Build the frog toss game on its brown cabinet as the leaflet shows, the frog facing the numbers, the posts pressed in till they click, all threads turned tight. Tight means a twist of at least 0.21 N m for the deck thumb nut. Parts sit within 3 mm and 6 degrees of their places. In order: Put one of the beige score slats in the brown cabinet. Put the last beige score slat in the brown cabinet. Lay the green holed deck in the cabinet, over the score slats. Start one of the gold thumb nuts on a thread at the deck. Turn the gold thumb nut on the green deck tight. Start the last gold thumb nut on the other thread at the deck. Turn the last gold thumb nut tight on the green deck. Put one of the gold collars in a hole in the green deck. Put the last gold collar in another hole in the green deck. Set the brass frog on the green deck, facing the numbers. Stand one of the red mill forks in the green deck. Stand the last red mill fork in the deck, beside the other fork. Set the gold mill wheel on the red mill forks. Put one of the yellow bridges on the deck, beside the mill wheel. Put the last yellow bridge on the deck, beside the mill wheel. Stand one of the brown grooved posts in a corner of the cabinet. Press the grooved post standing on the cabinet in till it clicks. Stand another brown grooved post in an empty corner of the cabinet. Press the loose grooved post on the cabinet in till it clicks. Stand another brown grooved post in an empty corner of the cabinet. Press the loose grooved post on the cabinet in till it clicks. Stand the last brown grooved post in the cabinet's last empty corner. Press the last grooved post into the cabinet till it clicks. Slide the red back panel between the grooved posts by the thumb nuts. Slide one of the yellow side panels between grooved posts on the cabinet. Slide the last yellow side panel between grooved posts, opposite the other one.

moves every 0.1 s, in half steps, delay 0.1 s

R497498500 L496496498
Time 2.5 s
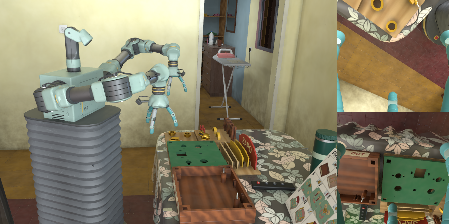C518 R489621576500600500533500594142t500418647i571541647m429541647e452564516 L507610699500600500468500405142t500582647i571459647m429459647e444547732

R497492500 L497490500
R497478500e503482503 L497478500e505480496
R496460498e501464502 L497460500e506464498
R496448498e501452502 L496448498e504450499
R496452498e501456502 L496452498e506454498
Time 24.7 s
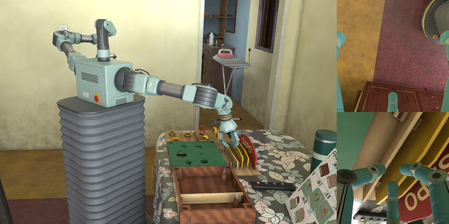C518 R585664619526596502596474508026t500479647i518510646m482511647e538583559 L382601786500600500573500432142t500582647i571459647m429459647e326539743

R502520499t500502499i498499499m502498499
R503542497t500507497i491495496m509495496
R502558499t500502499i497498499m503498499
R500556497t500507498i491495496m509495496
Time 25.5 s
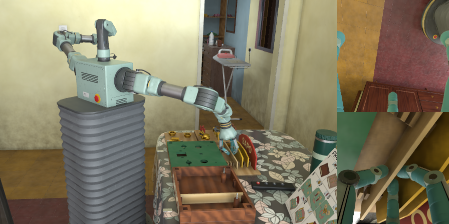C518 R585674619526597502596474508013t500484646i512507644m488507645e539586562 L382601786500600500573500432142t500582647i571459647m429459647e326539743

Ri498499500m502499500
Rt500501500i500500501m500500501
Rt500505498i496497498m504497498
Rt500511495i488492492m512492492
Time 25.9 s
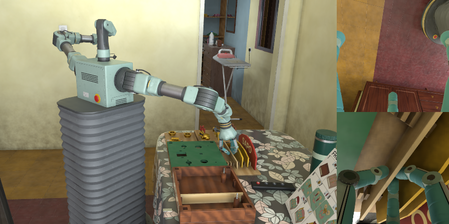C518 R585674619526596502596474508010t500485645i510506644m490506644e539586562 L382601786500600500573500432142t500582647i571459647m429459647e326539743

Rt500515492i483489488m517489488
Rt500515492m515490489
R499484498t500516492i485490489m515490489
R499462498
R492436486500508500500
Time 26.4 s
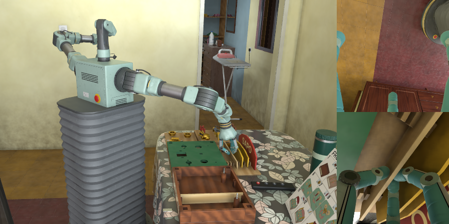C518 R585674619526597502596474508003t500486644i506505642m494505642e539586562 L382601786500600500573500432142t500582647i571459647m429459647e326539743

R479414461500522503500
R461412426499542506500
R442424393500560510500
R427444368503572513500
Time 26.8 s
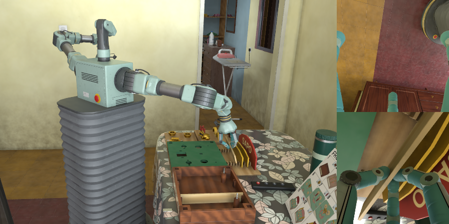C518 R583662614525597499597475498002t500487645i505504642m494504642e536582556 L382601786500600500573500432142t500582647i571459647m429459647e326539743

R422460355504580515500
R419470352506582513500e409478404
R419474352507584512500e399484407
R418478350509584511500e387488411
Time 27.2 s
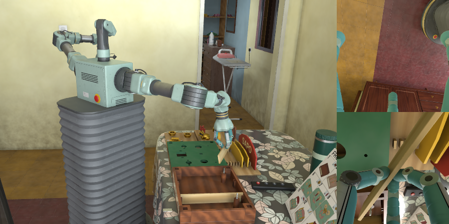C518 R571655591516598493589482457002t500487645i505504642m494504642e523577540 L382601786500600500573500432142t500582647i571459647m429459647e326539743

R419478349509584511500e378486416
R417480349510584510500e373488425
R418480348512584508500e366494433
R419486352513582507500e368500445
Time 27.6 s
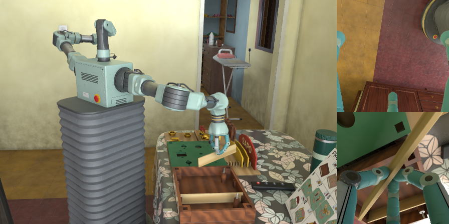C518 R557651566506600492559490420002t500487645i505504642m494504642e503575525 L382601786500600500573500432142t500582647i571459647m429459647e327539743

R423498359512578506500e374508455
R437518384511564504500e397518468
R456538420507544502500e433526484
R476544455503524500500
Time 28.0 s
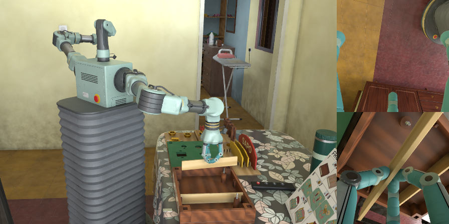C518 R545651543501600498518498402002t500487645i505504642m494504642e482576516 L382601786500600500573500432142t500582647i571459647m429459647e327539743

R489530480
hold
R499502498500500500500
R497498500
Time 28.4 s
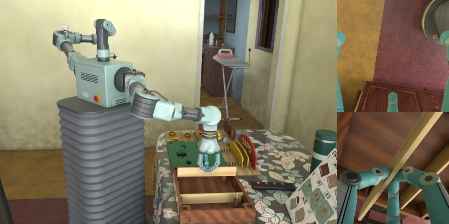C518 R542656537500600500508500400002t500487645i505504642m494504642e478579515 L382601786500600500573500432142t500582647i571459647m429459647e327539743

hold
hold
R499502498
R500508500503498500500
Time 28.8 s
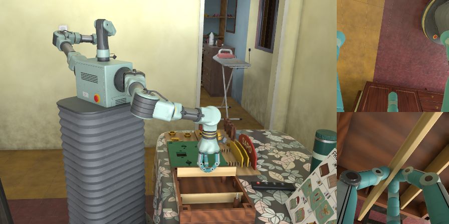C518 R542657538500600500508500400002t500487645i505504642m494504642e478579515 L382601786500600500573500432142t500582647i571459647m429459647e327539743

R500512500504496499500
R500512500
R499510498503498500500
R499508498
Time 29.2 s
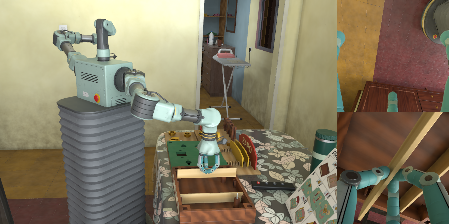C518 R542659538500600502509502400002t500487645i505504642m494504642e478580515 L382601786500600500573500432142t500582647i571459647m429459647e327539743

R500508500
R500510500
R497512500
R499512498
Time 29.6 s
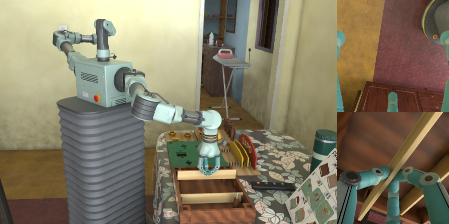C518 R542661538500600502510502400002t500487645i505504642m494504642e478581515 L382601786500600500573500432142t500582647i571459647m429459647e327539743

R499512498
R499510498
R497510500
R497510500
